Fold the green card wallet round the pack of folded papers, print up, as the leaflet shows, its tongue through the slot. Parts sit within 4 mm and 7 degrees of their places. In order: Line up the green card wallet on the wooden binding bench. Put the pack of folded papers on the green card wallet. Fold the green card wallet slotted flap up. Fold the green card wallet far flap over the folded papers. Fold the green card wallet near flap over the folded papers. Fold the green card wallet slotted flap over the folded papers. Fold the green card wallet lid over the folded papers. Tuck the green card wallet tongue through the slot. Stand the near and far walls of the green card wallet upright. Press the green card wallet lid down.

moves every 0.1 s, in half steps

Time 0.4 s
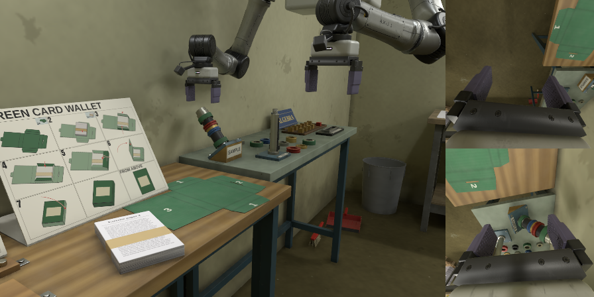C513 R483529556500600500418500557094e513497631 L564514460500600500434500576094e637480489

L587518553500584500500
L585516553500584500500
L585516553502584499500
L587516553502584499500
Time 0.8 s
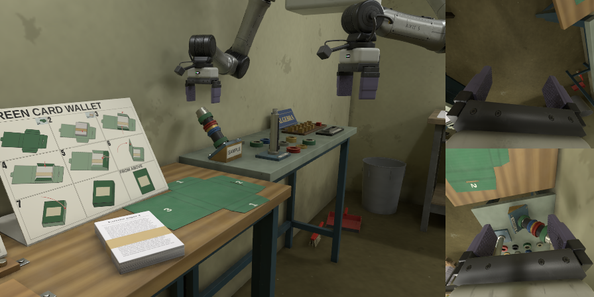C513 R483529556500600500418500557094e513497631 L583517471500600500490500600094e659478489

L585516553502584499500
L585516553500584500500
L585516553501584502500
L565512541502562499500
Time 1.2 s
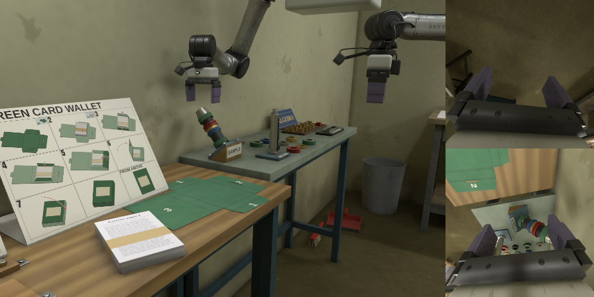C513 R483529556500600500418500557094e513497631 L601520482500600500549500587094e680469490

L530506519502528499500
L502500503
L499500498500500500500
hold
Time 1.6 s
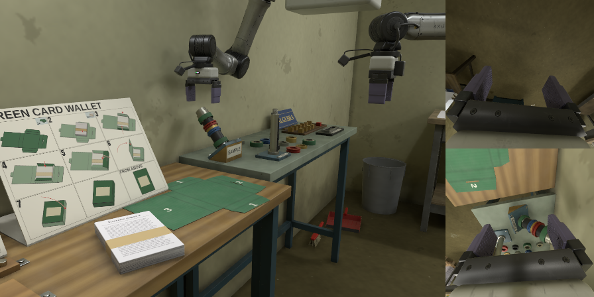C513 R483529556500600500418500557094e513497631 L602521483500600500555500584094e684467490

L500500500
R503502500
R513508500502504499500
R528518501503510500500e517506502
R550530502506516501500e526508505
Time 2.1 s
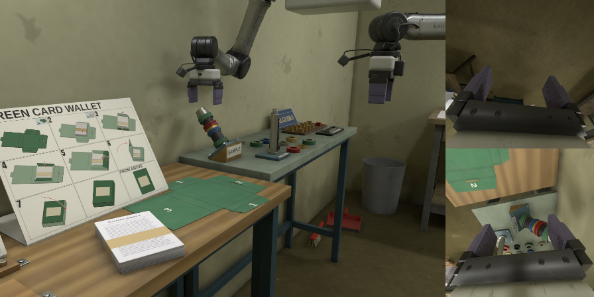C513 R486531556500600501420500560094e515497631 L602521483500600500554500584094e683467490

R569540504507522502500e539510508
R588546505507528502500e551512511
R606548506507534502500e560514512
R621548509507538502500e568514513
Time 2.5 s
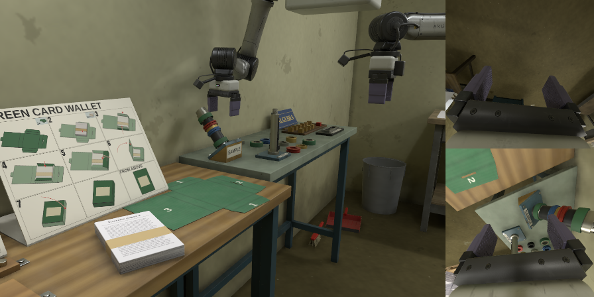C513 R504540557499600506433495574094e525500633 L602521483500600500554500584094e683467490

R634546509505540503500e575510515
R645538511504542505500e582506517
R649528513501544504500e585502518
R651518511498544504500e586500519
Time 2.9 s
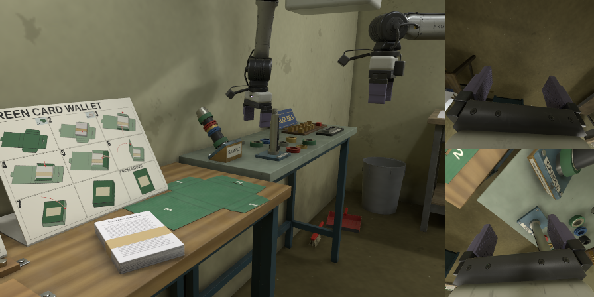C513 R534548559499600509459491591094e542501636 L602521483500600500554500584094e683467490

R648508511495544504500e585494518
R643496508494544502500e581490516
R632486506494542502500e574488513
R618482504493538501500e565488512
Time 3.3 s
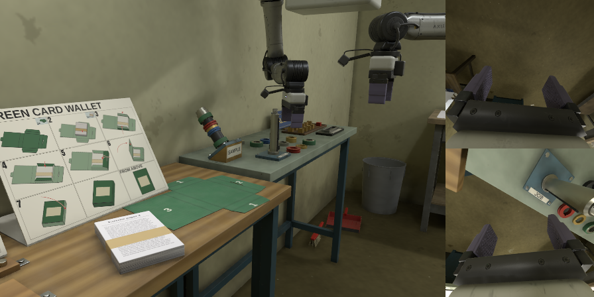C513 R564548561498600506490494599094e559499639 L602521483500600500554500584094e683467490

R601478502492534499500e557486511
R582478502492528499500e547486509
R563480499494522499500e538488506
R543486500496516498500e526492505
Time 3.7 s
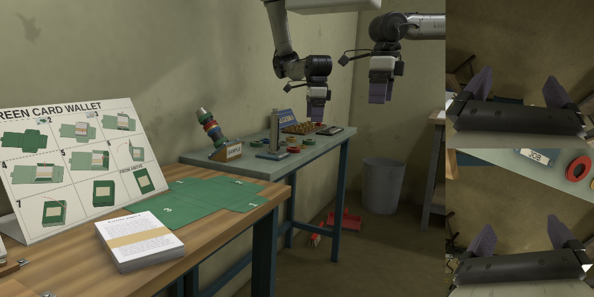C513 R582543561499600501512499599094e570497641 L602521483500600500554500584094e683467490

R523492500e512496503
hold
R501500502500500500500
R500500500
hold
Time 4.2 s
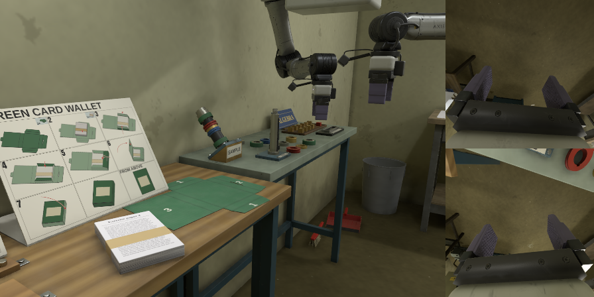C513 R585542561500600500515500599094e572496642 L602521483500600500554500584094e683467490

B501500500
B505500498
B513500494
B521500489
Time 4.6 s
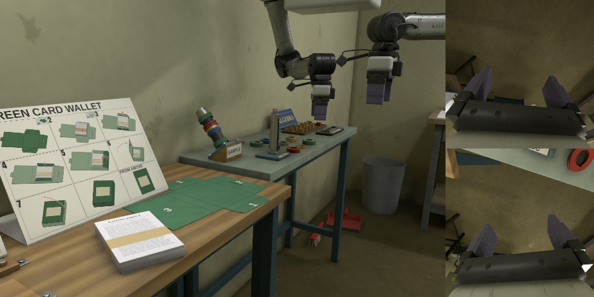C513 R583542559500600500516500599094e571496640 L599521480500600500555500583094e681467488

B530500486
B537501483
B545501479
B551502476
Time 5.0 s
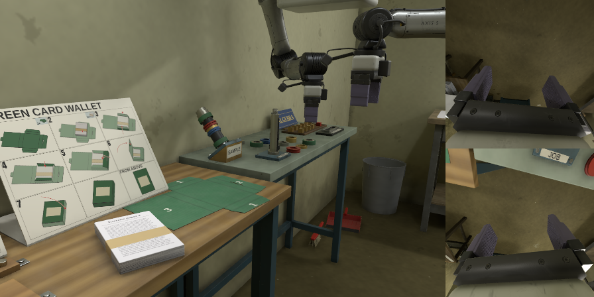C513 R572542546500600500522500598094e565496629 L584521467500600500560500580094e668467471

B556503474
B561504472
B565506470
B569509468
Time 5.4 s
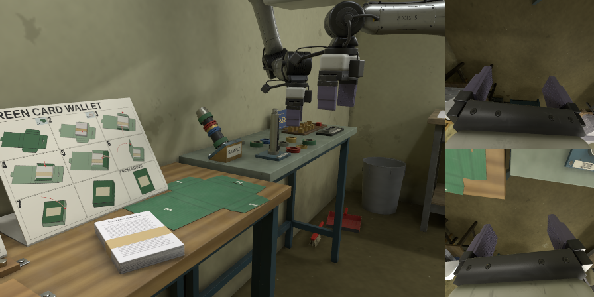C513 R554542525500600500530500595094e554496610 L559521446500600500566500575094e644467444

B571510467
B571511466
B571513466
B569515467
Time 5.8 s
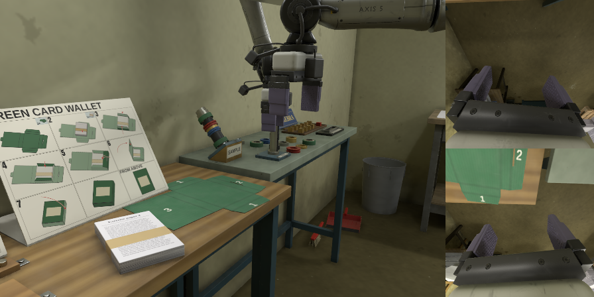C513 R534542502500600500539500592094e542496586 L531521422500600500574500568094e615467412

B567517468
B564518469
B560517471
B555517474
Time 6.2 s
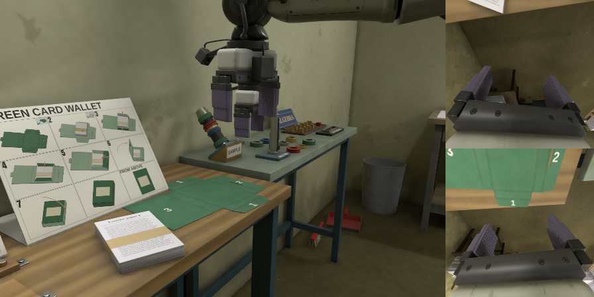C513 R515542481500600500548500588094e531496564 L506521402500600500579500561094e588467384

B549517476
B542516479
B536514482
B529511485
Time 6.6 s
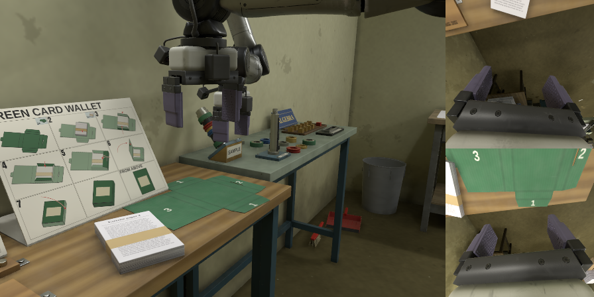C513 R504542467500600500553500585094e523496548 L489521388500600500583500556094e568467365

B521508489
B512505493
hold
hold
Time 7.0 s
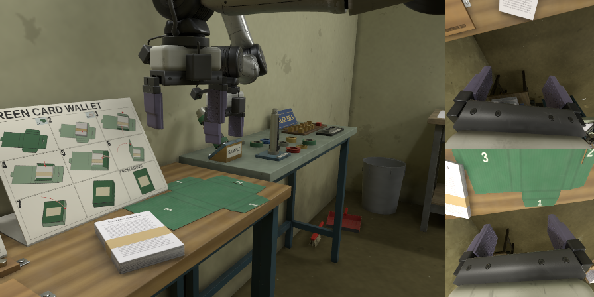C513 R501542463500600500554500584094e521496543 L485521385500600500584500555094e562467359

hold
hold
hold
R500504500 L500504500
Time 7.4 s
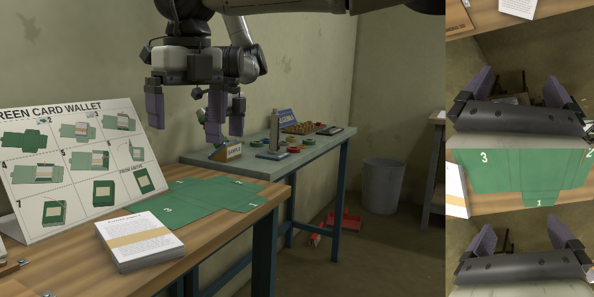C513 R501542464500600500554500584094e521496543 L485521386500600500584500555094e562467359

R500516500e500516500 L500516500e500516500
R500532500e500534500 L500532500e500534500
R499546502e500544500 L502546501e500546500
R500552500e500544500 L500552500e499546502
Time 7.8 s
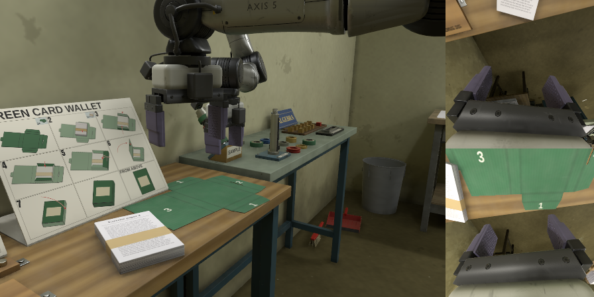C513 R501550464500600500554500584094e521502543 L485528386500600500584500555094e562473359

R500550500e500542500 L500550500e499544502
R500544500e500542500 L499544502e500542500
R500532500e500542500 L500532500e499540497
R500516500e500528500 L500516500e499526497
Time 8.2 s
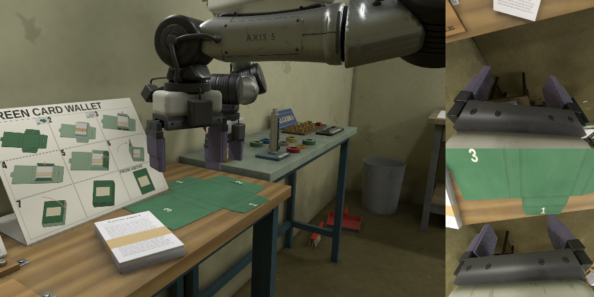C513 R501559464500600500554500584094e521511543 L485537386500600500584500555094e562482359

hold
hold
hold
hold
R508522527500504500500 L484532512
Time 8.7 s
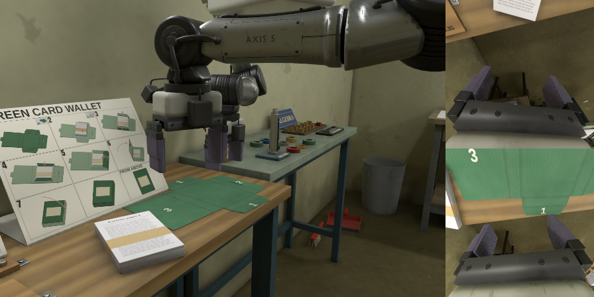C513 R501558464500600500554500584094e521512543 L485537386500600500584500555094e562483359

R516544554500508500500 L470564522500502500500
R520554572500510500500 L463580535
R522554566500510500500 L463578530
R525560554500510500500 L464576526
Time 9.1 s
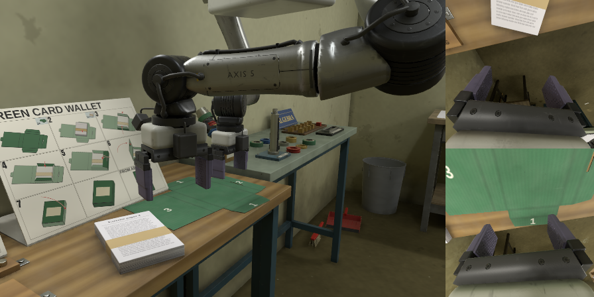C513 R505569476500600500559500580094e524509554 L478552391500600500584500554094e554492366

R528564542500510500500e505490530 L463576528500502500500
R534566513500510500500e504498500 L464576529
R536564488500508500500 L467576523499502502500
R526544480 L476580515499502502500
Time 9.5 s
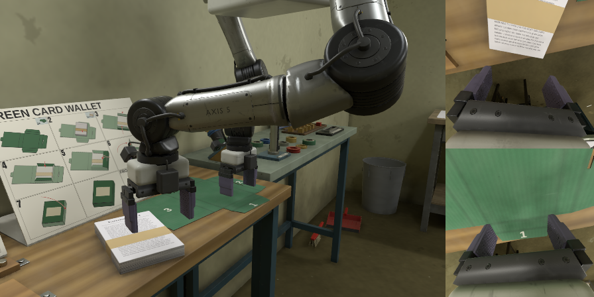C513 R512583480500600500565500576094e525508555 L470568397500600500585500553094e546500375

R512520490 L485580510
L494556508
L498524504
hold
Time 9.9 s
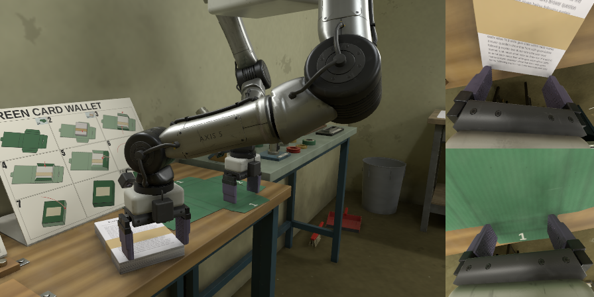C513 R513585479500600500565500576094e526508553 L468580399500600500585500553094e542503380

L501500498
hold
hold
hold
hold
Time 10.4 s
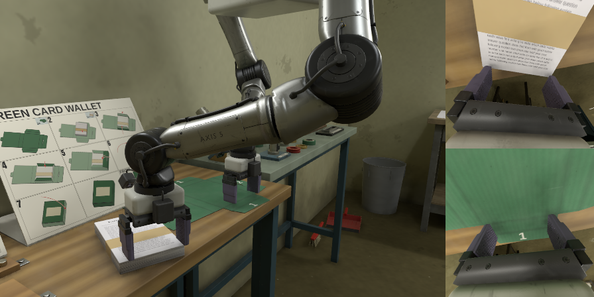C513 R513585479500600500565500576094e526508553 L469580398500600500585500553094e542503380

R500516500500502500500
R501528498
R501524498
R500512500
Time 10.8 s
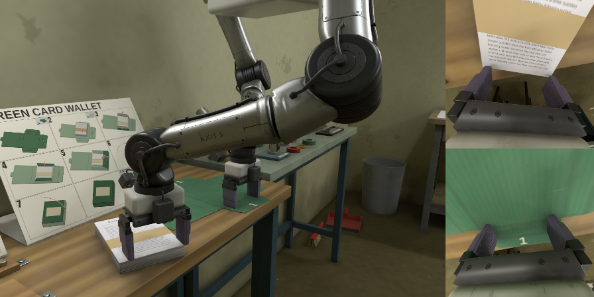C513 R513588478500600500566500575093e525509552 L468580398500600500585500553094e542503380

R503510511500496500500
R506510523500492500500
R508510536500490500500
R510510541500490500500
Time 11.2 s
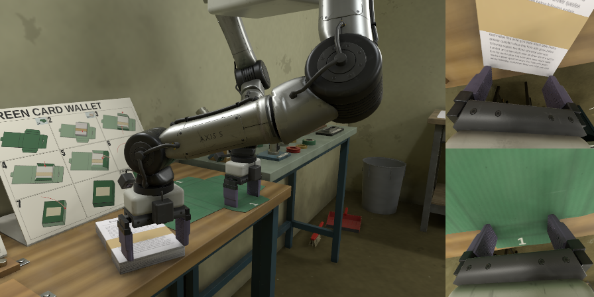C513 R514588481500600499563500578093e525508555 L468580398500600500585500553094e542503380

R511510540502490501500
R510510537500490500500e488496532
R509510539500490500500
R508510540502490501500
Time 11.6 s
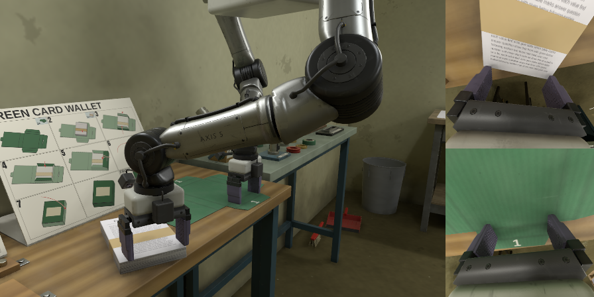C513 R515588487500600500558500582094e524507561 L468580398500600500585500553094e542503380

R506510528
R504508518
R502494510500498500500
R499476511
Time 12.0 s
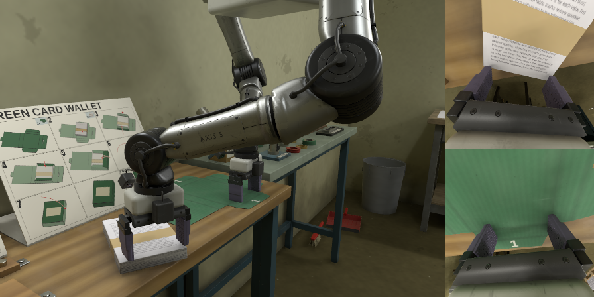C513 R516588490500600500555500583094e524506563 L468580398500600500585500553094e542503380

R478454507
R461446504
R467462503
R486484501
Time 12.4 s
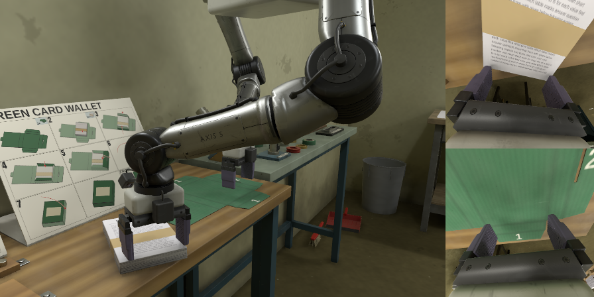C513 R511579491500600500555500584094e523505567 L468580398500600500585500553094e542503380

hold
R498500499
Re493502501
hold
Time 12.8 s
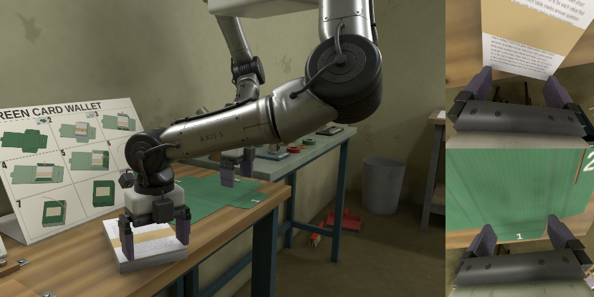C513 R510578491500600500555500584094e522505567 L469580398500600500585500553094e542503380

hold
R518528475500506500500
R531552455500510500500
R528552460
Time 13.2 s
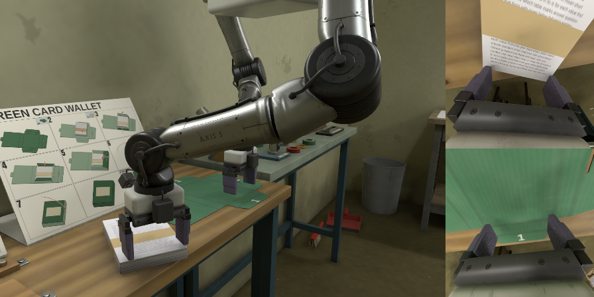C513 R513584487500600500558500581094e524506561 L468580399500600500585500553094e542503380

R509536487
R498522504
R501512503
R504510509
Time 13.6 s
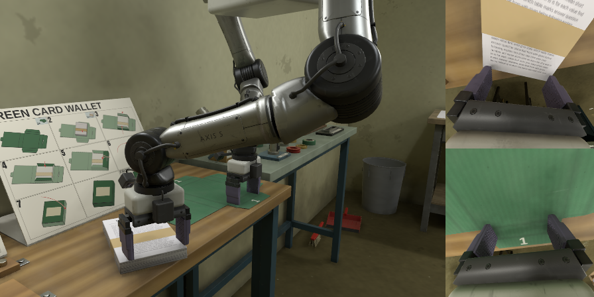C513 R514588485500600500559500581094e524507558 L468580398500600500585500553094e542503380

R506510519500498500500e492500516
R510510528500496500500
R512510533502496501500
R509510525500496500500
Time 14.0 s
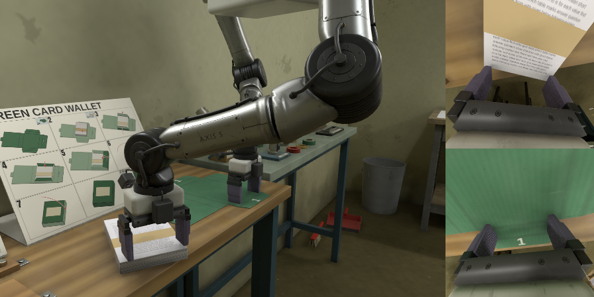C513 R516588488500600500557500582093e524507561 L468580398500600500585500553094e542503380

R503508515500498500500
R502494510
R499476511
R478454507
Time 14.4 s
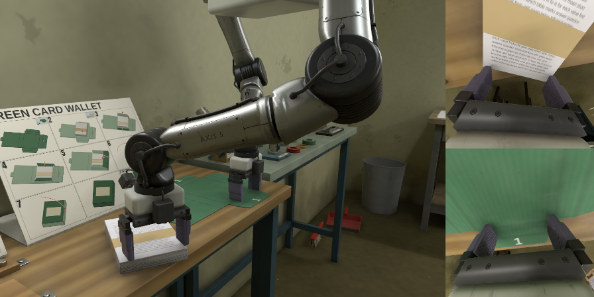C513 R516586490500600500557500582094e524506563 L469580399500600500585500553094e542503380

R460446506
R466462504
R486484501
R498496499
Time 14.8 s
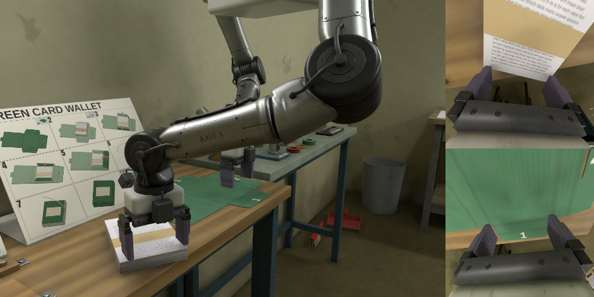C513 R510579491500600500556500583094e523505566 L468580398500600500585500553094e542503380

hold
hold
hold
hold
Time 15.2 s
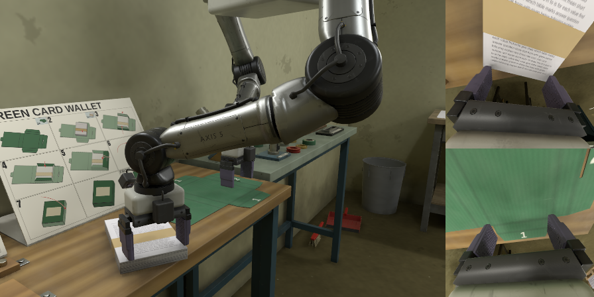C513 R510578490500600500556500583094e523505566 L469580398500600500585500553094e542503380

R488528489e483514484 L498504495500512500500
R478552482500502500500e475522471 L498506490500522500500
R481550485e478520473 L498512490500518500500
R494534494 L500520496
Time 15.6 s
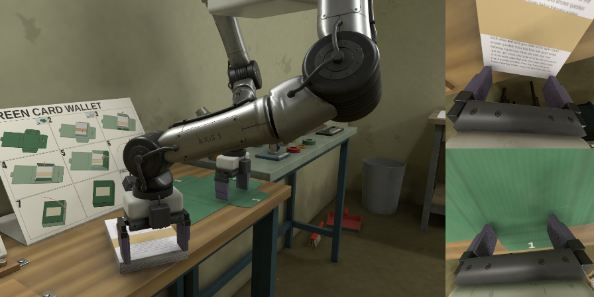C513 R507587488500600500557500582094e520508562 L468582397500600500590500543094e541502379

R501522503 L503526504
R500512500 L497522505500498500500
R500508500 L480522512500486500500
L463522523500470500500
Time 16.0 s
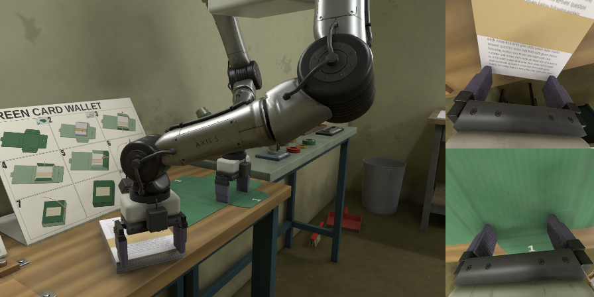C513 R507588488500600500557500582094e519508561 L465583398499600501588500548094e539503381

L478522536498462499500
L510522546498462499500
L527522551498462499500
R501504503 L535522548500462500500
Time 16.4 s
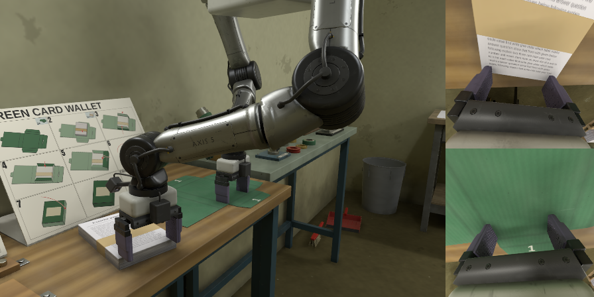C513 R507588488500600500557500582094e519508561 L465583405500600500572500570093e539507386

R501486503 L535522541500462500500
R498464499500500500460 L531522535498464499500
R486446488500500500460 L523522526498476499500
R471442473502500501460 L514518516
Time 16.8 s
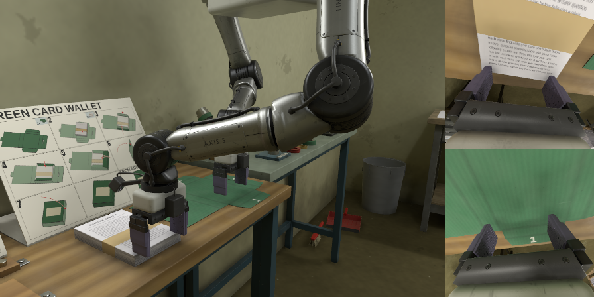C513 R505580485500600500557500582094e520508562 L469583409499600500557500582093e544510390

R451462451e476522460 L510496510
R436488437500500500460 L504476509498498499460
R428502427500500500460 L468472496500500500460
R425504424500500500460 L434484483500500500460
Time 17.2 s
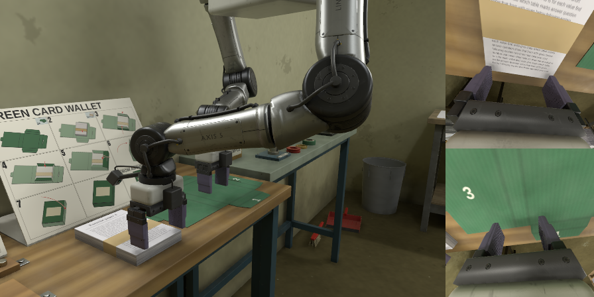C513 R492578472500600500557500582060e514513551 L466579410500600500557500582094e543509390

R424504426500500500466e450524424 L419496482
R427504429e445520425 L420500484500500500460
R428502427e446516423 L419500482500502500460
R429502426e447510422 L419498482499502502460
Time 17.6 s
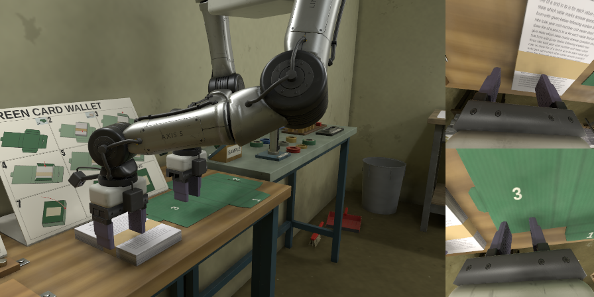C513 R476578456500600500557500582031e503518535 L448579406500600500557499582061e527508393

R429504426e447506422 L420498484499502502465
R434506433e449500425 L426502486
R456506456e465498452 L451504490
R483506482 L480504496
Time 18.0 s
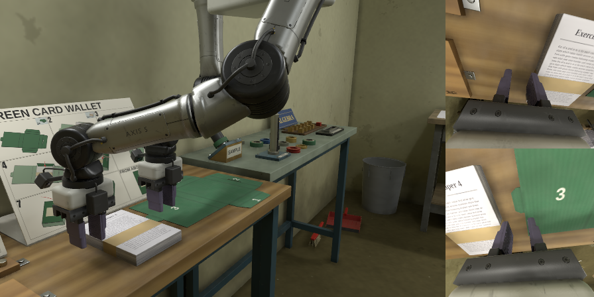C513 R464579445500600500557500582030e493518520 L435579403500600500558500582030e512504396

hold
hold
hold
hold
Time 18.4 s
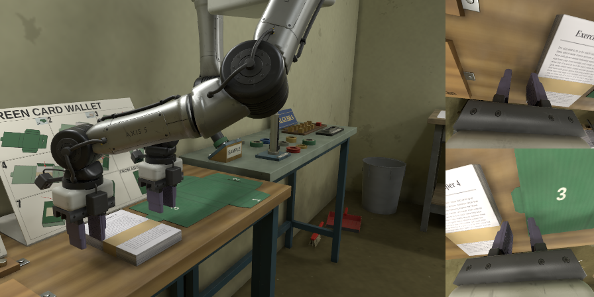C513 R464580445500600500557500582030e493518520 L435580404500600500558500582030e512504397

hold
hold
hold
R498510499 L498512499
R496522498 L496522498
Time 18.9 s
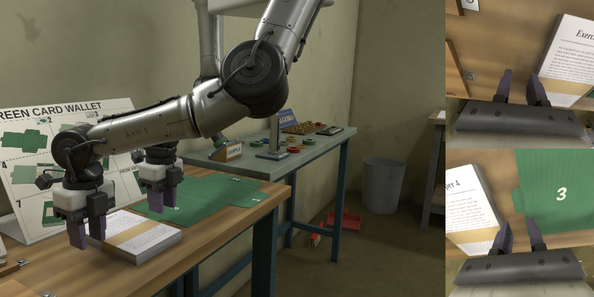C513 R464581445500600500557500582030e493518520 L436581403500600500558500582030e511504397

R495528497 L497528501
R494530494 L501528503
R495526493 L505526507
R495518493 L507520508
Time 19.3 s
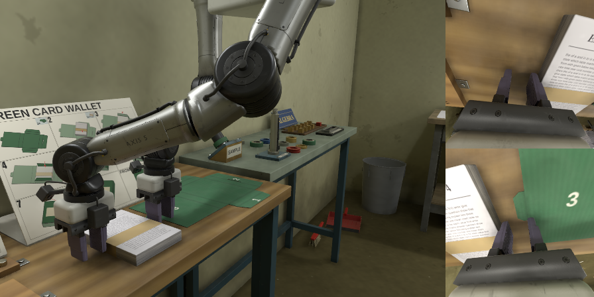C513 R463587444500600500557500582030e491518517 L436586404500600500558500582030e509504400

R494510490 L508510511
R493502487 L508504511
R493500487 L508500511
R492500489 L508500511
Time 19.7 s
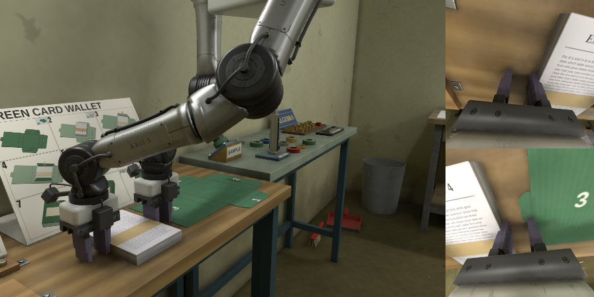C513 R462588442500600501557499582029e490518515 L437588406499600500557501582029e510505401

R492500489 L508502511501500498500
R492498489 L509500509
R494490490 L507492508
R494478490 L506480510
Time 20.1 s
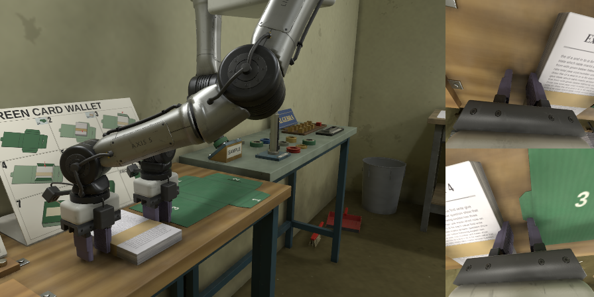C513 R462588442500600501557499582029e490518514 L437587406499600499557501582029e511506400

R491458491 L506464510
R491446491 L506452510
R492458489 L506464510
R492476489 L503482511
